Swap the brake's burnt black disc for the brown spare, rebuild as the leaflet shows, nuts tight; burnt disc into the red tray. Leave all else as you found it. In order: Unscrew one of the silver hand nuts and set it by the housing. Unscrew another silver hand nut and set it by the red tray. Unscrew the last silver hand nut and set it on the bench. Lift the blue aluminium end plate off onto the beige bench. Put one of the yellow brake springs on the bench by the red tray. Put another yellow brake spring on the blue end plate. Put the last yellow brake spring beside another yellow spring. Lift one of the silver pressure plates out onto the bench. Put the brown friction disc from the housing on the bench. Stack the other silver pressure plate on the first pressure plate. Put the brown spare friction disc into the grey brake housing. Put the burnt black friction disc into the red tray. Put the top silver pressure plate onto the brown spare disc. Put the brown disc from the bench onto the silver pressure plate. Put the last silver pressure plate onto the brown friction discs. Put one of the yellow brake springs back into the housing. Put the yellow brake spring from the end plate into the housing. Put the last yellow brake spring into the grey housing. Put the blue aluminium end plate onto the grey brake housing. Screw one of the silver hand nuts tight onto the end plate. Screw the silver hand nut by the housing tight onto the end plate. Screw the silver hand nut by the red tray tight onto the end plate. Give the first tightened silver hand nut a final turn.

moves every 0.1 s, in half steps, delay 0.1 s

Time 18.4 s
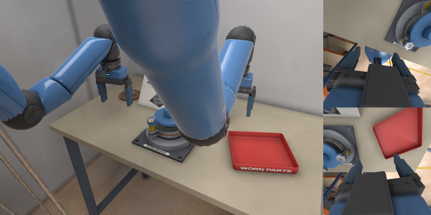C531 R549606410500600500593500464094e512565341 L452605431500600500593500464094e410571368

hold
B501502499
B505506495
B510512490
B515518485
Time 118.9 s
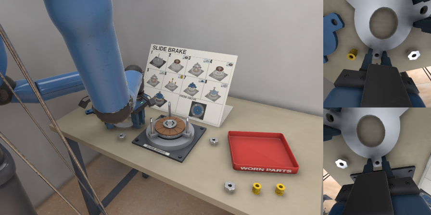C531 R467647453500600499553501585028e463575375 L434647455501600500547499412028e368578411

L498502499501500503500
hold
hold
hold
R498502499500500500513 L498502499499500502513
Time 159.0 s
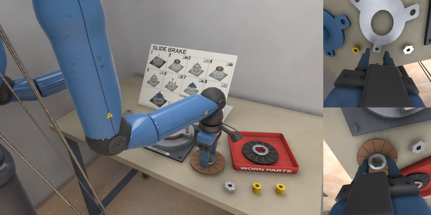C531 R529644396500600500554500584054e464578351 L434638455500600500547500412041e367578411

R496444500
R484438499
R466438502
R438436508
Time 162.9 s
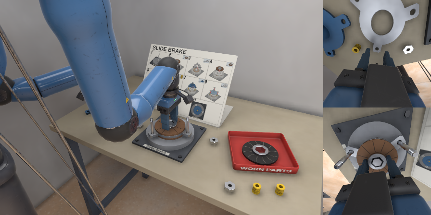C531 R499634434500600500554500584054e467577361 L434638455500600500547500412041e367578411

hold
hold
R500500500
hold
R500492500
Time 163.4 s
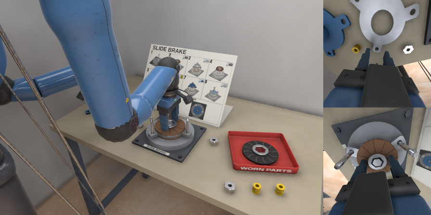C531 R499634434500600500554500584067e467578361 L434638455500600500547500412041e367578411

R500478500
R490470505500500500474
R474474515
R448484531
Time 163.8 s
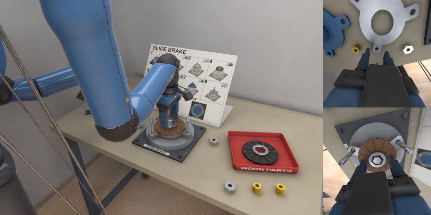C531 R498630435500600500554500584067e467577361 L434638455500600500547500412041e367578411

R417492549
R399502559
R394514563
R408524556
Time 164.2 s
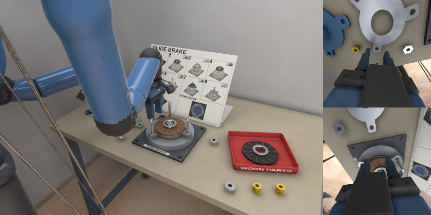C531 R482628444501600500554500584041e465577367 L434638455500600500547500412041e367578411

R436530538
R464534520
R486532508
R499524502
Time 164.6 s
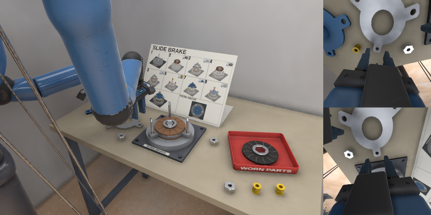C531 R467635453501600499554500584041e463575374 L434638455500600500547500412041e367578411

R501512498
R501504498
R500502500
hold
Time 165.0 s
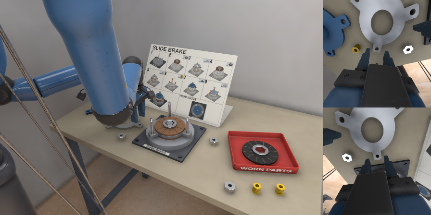C531 R467638453500600500554500584041e463575374 L434638455500600500547500412041e367578411

hold
R500498500
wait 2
R500506500 L500508500
R499516502 L500516500
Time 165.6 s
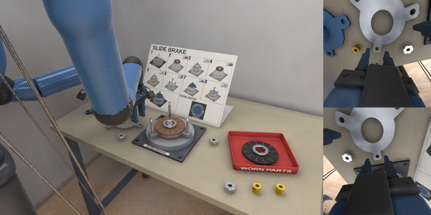C531 R467638453500600500554500584041e463575374 L434638455500600500547500412041e367578411

R499526502 L500524500
R500530500 L502530501
R500530500 L500530500
R500526500 L500526500
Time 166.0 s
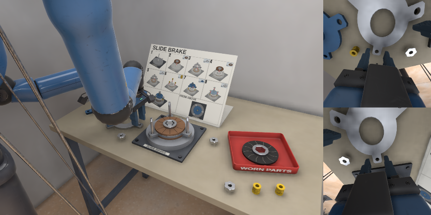C531 R466644454500600500554500584041e463575375 L434644455500600500547500412041e368578411

R500516500 L500518500
R501508498 L500508500
R500504500 L500502500
hold
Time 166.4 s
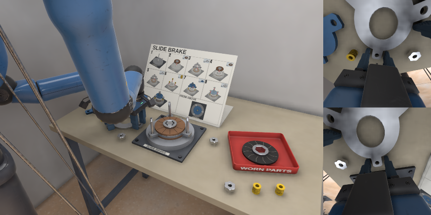C531 R467648454500600500554500584041e463575375 L434648455500600500547500412041e368578411

L500500500
R500498500500500500460 L500500500500500500460
hold
hold
hold
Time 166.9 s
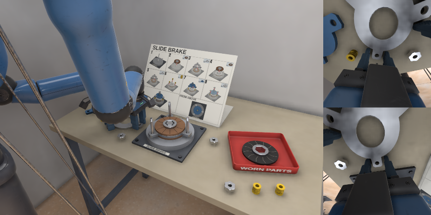C531 R467648454500600500554500584034e463575375 L434648455500600500547500412041e368578411

hold
hold
L500498500
R500490500 L500488500
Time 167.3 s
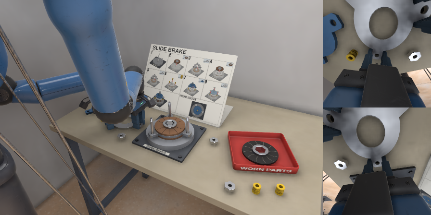C531 R467648454500600500553500585028e463575375 L434648455500600500547500412028e368578411

R501478498 L500476500
R500464500 L500464500
R501458498 L501456498
R509452494 L509452494
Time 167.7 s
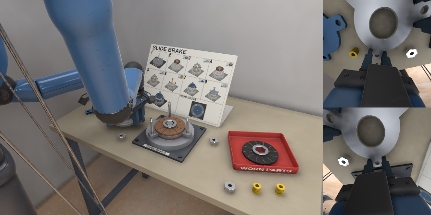C531 R467644454500600499554501584028e463575375 L434644455500600499546500411028e368578411

R520448487 L519448488
R535444477 L535440477
R552444469 L551440468
R564446462 L564444462
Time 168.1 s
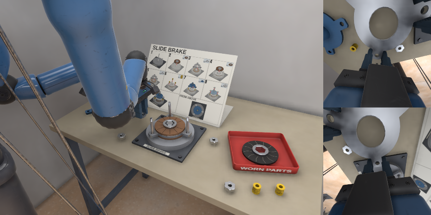C531 R472631450499600500553500585028e464576371 L440631451499600500547500412028e369578413

R569448458 L569444458
R570450457 L570446457
R572454458 L570450457
R571462455 L570458457
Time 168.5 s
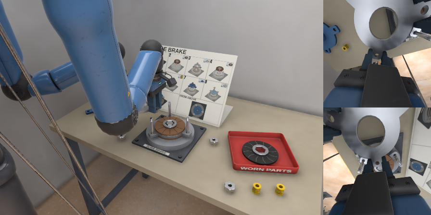C531 R487620441499600500553501585028e466577366 L455620442499600500547500412028e379578418

R571468455499502497500 L570466457
R572478458 L570474457
R571488459 L569484458
R565498461 L565494461
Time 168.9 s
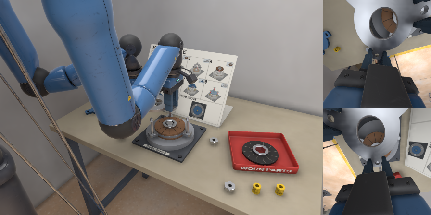C531 R501614433499600500554501584028e468577363 L469614434499600500546500411028e393577421

R557504465 L556502464
R542510474 L539506475
R527512484 L524508484
R511510493 L510506492501500498500
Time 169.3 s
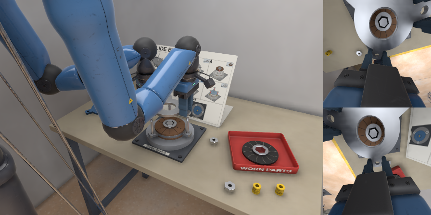C531 R514616425498600500554501584028e470577362 L482616426499600499546500411028e404575420

L501502498
R500502500
hold
hold
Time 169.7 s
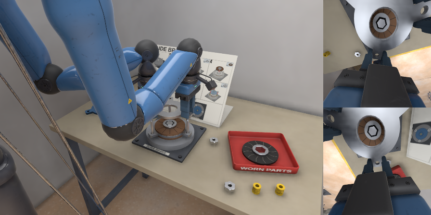C531 R515617424499600499554501584028e470577361 L482617426499600499546500411028e405575420

hold
R500502500 L498498499
R497508501 L496504500
R497512501 L496508500
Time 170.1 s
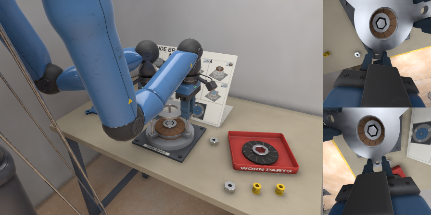C531 R515618424499600499554501584028e470577361 L483617426499600499546500411028e405575420

R499516502 L497512501
R500526500 L498522499
R500536500 L498532499
R500544500502500497500 L498540499
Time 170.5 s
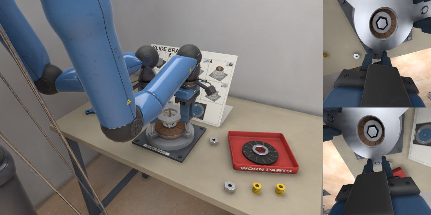C531 R515623424499600499554501584028e470577361 L482622426499600499546500411028e404575420

R500548500 L498544499
R500542500 L498538499
R500530500 L498526499
R500518500 L498514499
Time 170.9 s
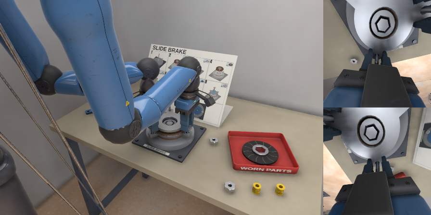C531 R515632424499600500554501584028e469578359 L482632426499600499546500411028e403575420

R500510500 L498506499
hold
hold
hold
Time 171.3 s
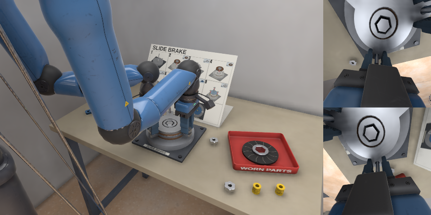C531 R515634424499600500554500584028e468578359 L482634425500600500546500411028e403575420

R500502500499500497513 L499502502500500500513
hold
L497502501
hold
R499498502 L498498499
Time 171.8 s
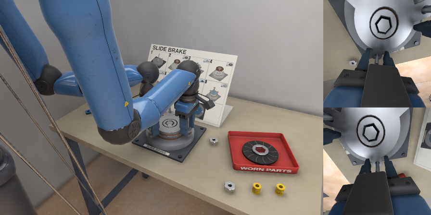C531 R515634424500600500554500584041e468578359 L482634426500600500546500411041e402575420

R499482502 L498482499
R498464499500500500497 L500466500500500500497
R498452499 L500454500
R500446500 L500446500
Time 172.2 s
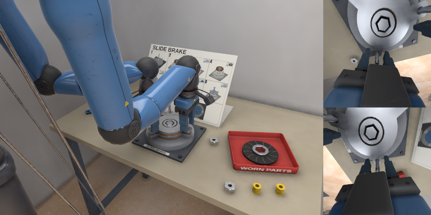C531 R515629424500600500554500584041e468578359 L482629426500600500547500411041e402575420

R500446500 L500446500
R501450498 L499450502500498500500
R508462491500496500500 L487460509499492502500
R519474477500492500500 L471474520499486502500
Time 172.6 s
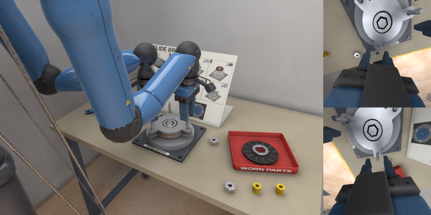C531 R515618424501600500553499585038e469577360 L482618426500600500548500412038e403575420

R533488455499490502500 L448488538500482500500
R547498437499488502500 L426500553500480500500
R557510425500486500500 L410514564500476500500
R562518416499486497500 L401526570500474500500
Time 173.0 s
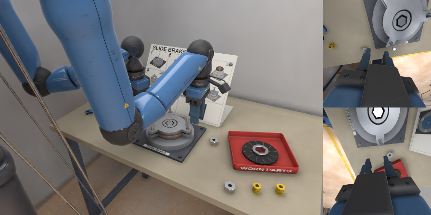C531 R524616413499600500546500589038e470578358 L469616435500600499560499420038e395577421

R564528413498486499500 L399536574502474501500
R565534411498486499500 L399544574502474501500
R567538412498486499500 L399548574502474501500
R567540412498486499500 L401550575502474501500
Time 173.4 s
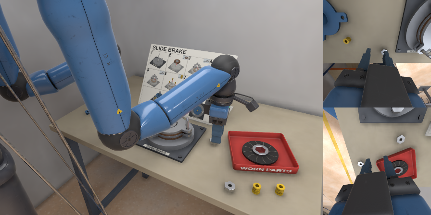C531 R538622394500600500536500593038e470578354 L446624452501600499575499434038e377578417

R567542412499484497500 L407550569502476501500
R566542414499484497500 L418546559502478501500
R562540421498486499500 L441540545502480501500
R554536430498488499500 L463534529502484501500
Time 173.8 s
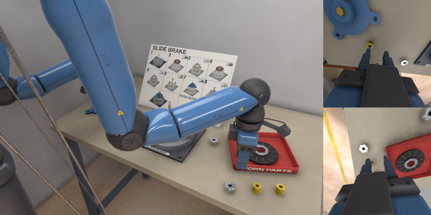C531 R552631375500600500525500597038e474577353 L427635465501600499585499448038e370578410

R540532447498490499500 L483522515
R526526467498490499500 L494508506502498501500
R511516486 L499502502
R505506496
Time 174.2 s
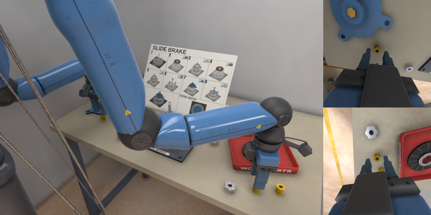C531 R559638365499600500517500598038e480576352 L424638468500600499588499453038e370578409

R500500500501500498500
hold
hold
hold
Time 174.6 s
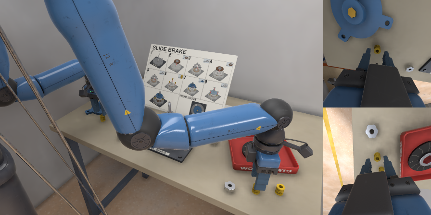C531 R560638365500600500517500598038e481576352 L424639468500600500588500453038e370578409

hold
hold
L502500501
hold
R500500500
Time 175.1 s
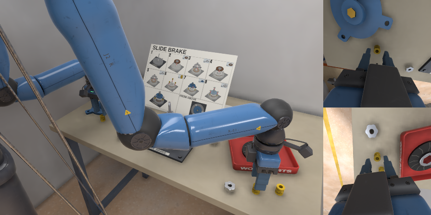C531 R560638365500600500517500598038e481576352 L424639468500600500588500453038e370578409

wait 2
R500510500
R500522500
R500532500
R500536500
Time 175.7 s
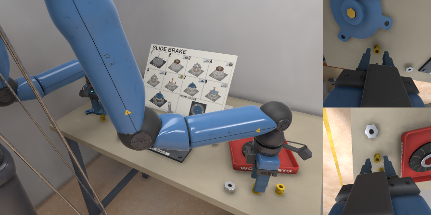C531 R560641365500600500517500598038e481576352 L424639468500600500588500453038e370578409

R500528500
R500516500500500500462
hold
hold
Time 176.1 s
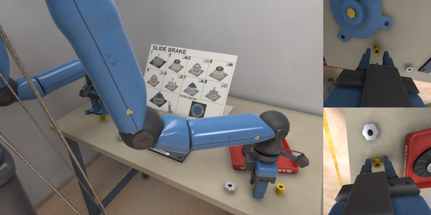C531 R560647365500600500517500598038e482576352 L424639468500600500588500453038e370578409

R498500499
hold
hold
R500498500
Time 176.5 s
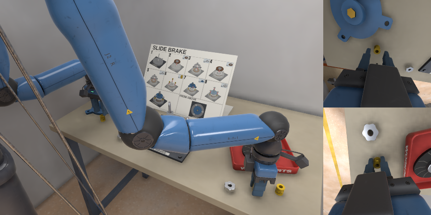C531 R560647365500600500517500598021e482576352 L424639468500600500588500453038e370578409

R500488500
R498476503
R491466511500496500500
R481460523500490500500
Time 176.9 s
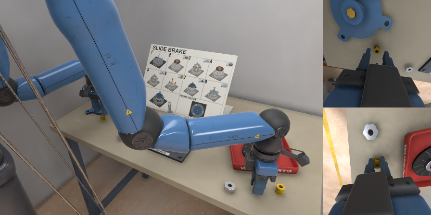C531 R560645365500600500517500598021e481576352 L424639468500600500588500453038e370578409

R467454545500486500500
R452448564500484500500
R443446575500482500500
R436446583501480503500
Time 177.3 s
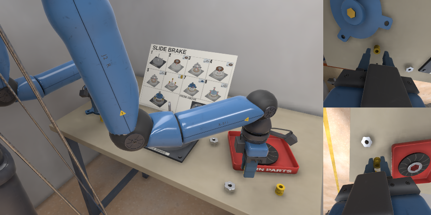C531 R553634374501600500508500600021e475577353 L424639468500600500588500453038e370578409

R434446586501480503500
R435448589502480501500
R435452589502480501500
R434458586501480503500
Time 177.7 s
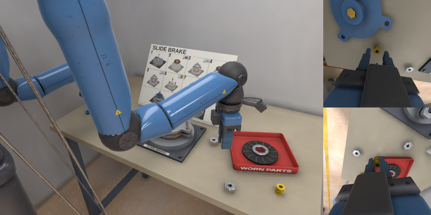C531 R540624390501600500494500600021e470578354 L424639468500600500588500453038e370578409

R434466586501482503500
R436472587502482501500
R442484581500482500500
R448496571500482500500
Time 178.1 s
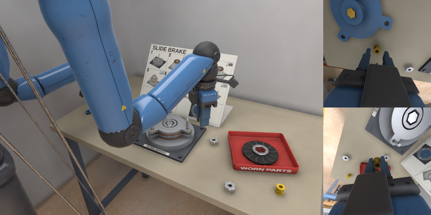C531 R524615412501600500478500598021e469578357 L424639468500600500588500453038e370578409

R460506553501484503500
R476510534502488501500
R490510515502494501500
R498506503
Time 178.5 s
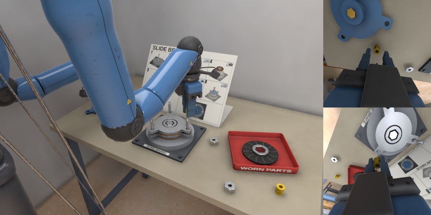C531 R515615424500600500467501594021e470577361 L424639468500600500588500453038e370578409

R500502500
hold
hold
R498502499
R498506499
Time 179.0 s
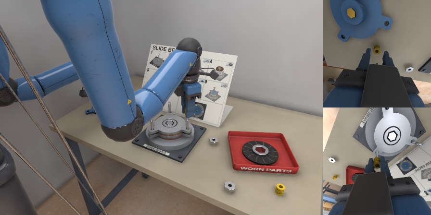C531 R515616424500600500466500594021e470577361 L424639468500600500588500453038e370578409

R500510500
R500514500
R500522500
R500530500 L500500500
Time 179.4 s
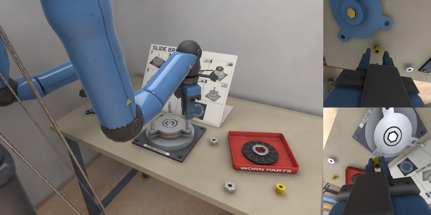C531 R515619424500600500466500594021e470577361 L424639468500600500588500453038e370578409

R500538500 L500510500
R500540500 L501520498
R500534500 L499530497
R498526499 L500536500
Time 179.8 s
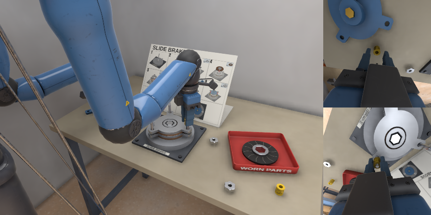C531 R515627424500600500466500594021e469578360 L424641468500600500588500453038e370578409

R498516499 L500528500
R500508500 L500516500
hold
L498502499
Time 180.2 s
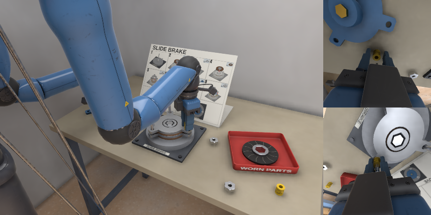C531 R515631424500600500466500594021e469578359 L424647468500600500588500453038e371578410

hold
hold
R500502500500500500517 L500500500500500500462
hold
hold
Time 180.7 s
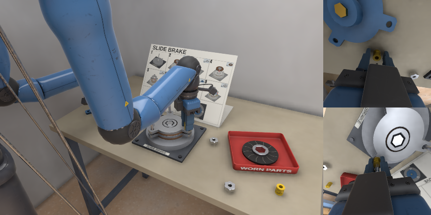C531 R515631424500600500466500594021e469578359 L424647468500600500588500453038e371578410

hold
hold
L500498500
hold
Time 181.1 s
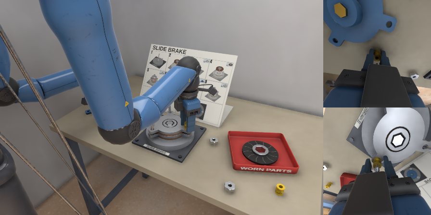C531 R515631424500600500466500594038e468578359 L424647468500600500588500453021e371578409

hold
R500496500 L500498500
R500486500 L500488500
R500472500 L503476499
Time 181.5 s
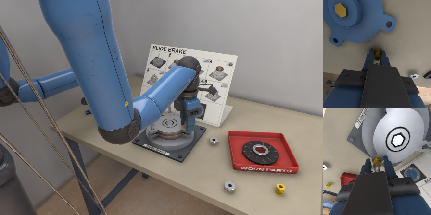C531 R515630424500600500466500594038e469578359 L424647468500600500588500453021e371578409

R500462500 L514466497
R500458500 L530460493
R500458500 L557454489
R502460497 L581450485
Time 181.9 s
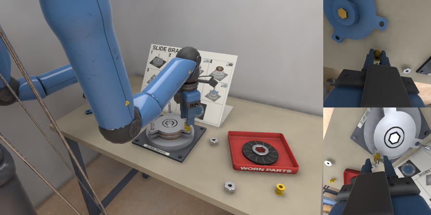C531 R515622424500600500466500594038e469578360 L429639467500600500588500453021e371578411

R512468489500504500500 L598446484
R527476477500510500500 L607446480
R548488454500516500500 L611446478
R565498435500520500500 L611446478
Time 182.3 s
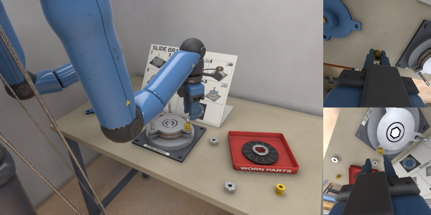C531 R519615420500600501471500596038e470577360 L451627463500600500588500453021e381578420

R578510421499520502500 L611450478
R586518412498520499500 L609456477
R590526410498522499500 L608464478
R589534412498522499500 L608472478
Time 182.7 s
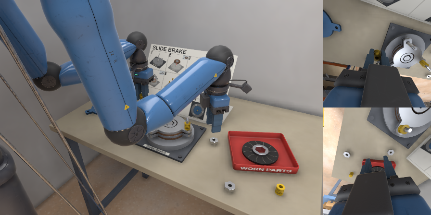C531 R534617405500600500484500599038e472577358 L472618459500600500588500453021e400575427

R589538412498522499500 L602484481
R590540410498522499500 L588494484
R590542410499520497500 L562504487
R589542412499520497500 L540510492
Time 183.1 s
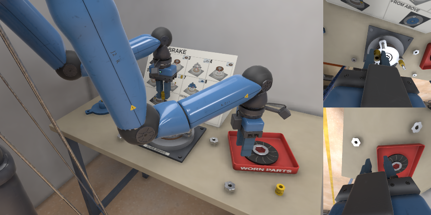C531 R556627383499600500503500600038e480576356 L496614454500600500588500453021e419568431

R583538417498520499500 L518508497
R572534427498520499500 L504504498
R552530448499518497500
R532526468499514497500
